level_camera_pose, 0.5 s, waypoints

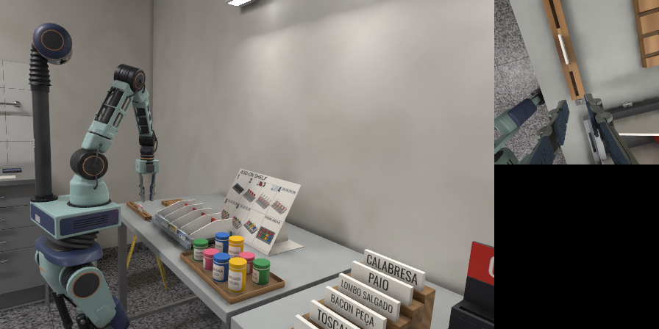R -462 410 1570, 0 100 0, 81 0 59, 30. Base. Camera 1382, 1 14 99, 100 -5 0
R384602642500600500581500559030 B500500500

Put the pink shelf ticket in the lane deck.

R371607661500600500581500559030
